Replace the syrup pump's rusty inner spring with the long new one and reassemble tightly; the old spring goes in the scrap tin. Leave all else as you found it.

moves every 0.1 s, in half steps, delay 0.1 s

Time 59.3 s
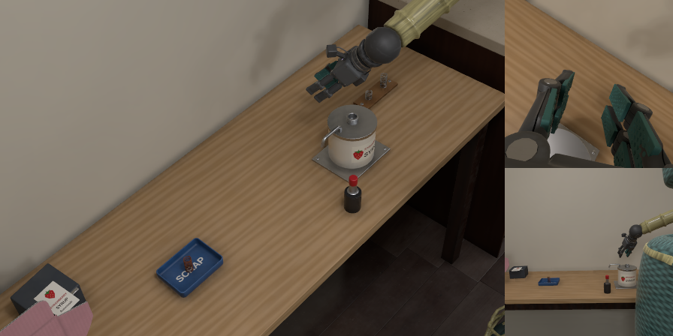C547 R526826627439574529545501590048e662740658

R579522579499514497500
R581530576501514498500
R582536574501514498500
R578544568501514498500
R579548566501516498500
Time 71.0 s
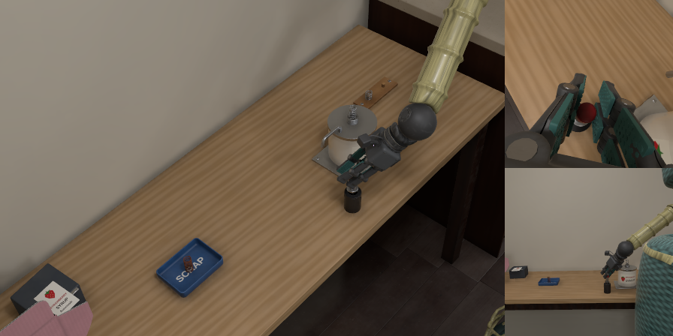C547 R535841562434575502503500600020e636734640

R500412504
R500418527500504500500
R503422553500510500500
R507430572500514500500
R505436585500516500500e570498530
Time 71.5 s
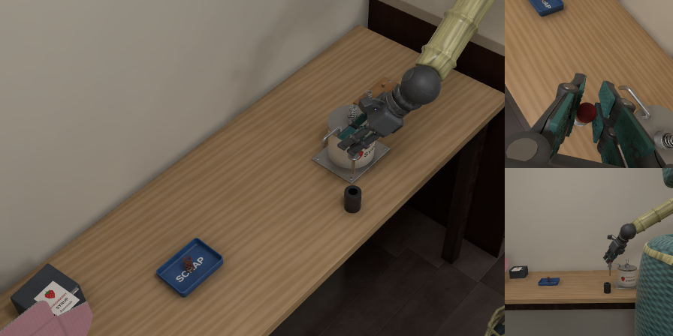C547 R536819572435576506509500600020e654725642

R505440589500516500500
R507442590500516500500
R508440589502518501500
R506440588503518499500
R507448586503518499500
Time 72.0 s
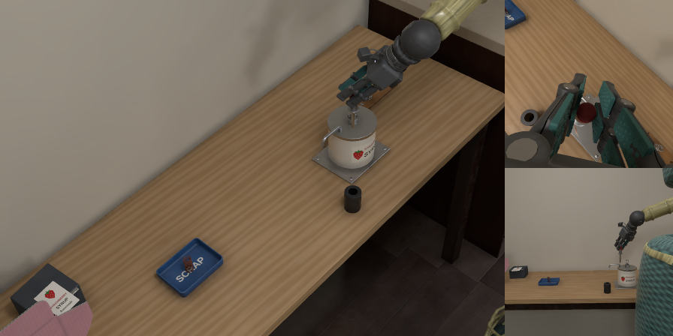C547 R538803596436576516524500597020e672726649

R507458581500516500500
R505492554500510500500
R502524523
R498526504
hold
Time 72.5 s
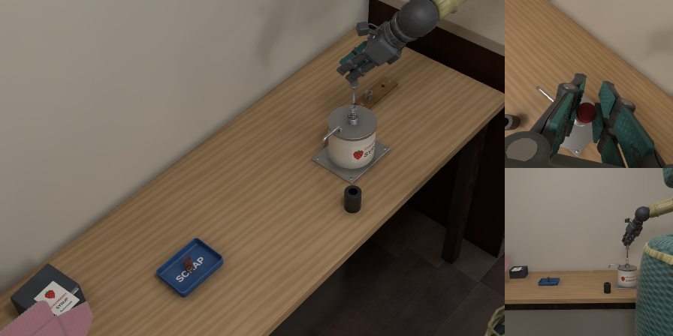C547 R539802609438576520532500595020e677728652

hold
hold
R498516499
R498530499
R500540500
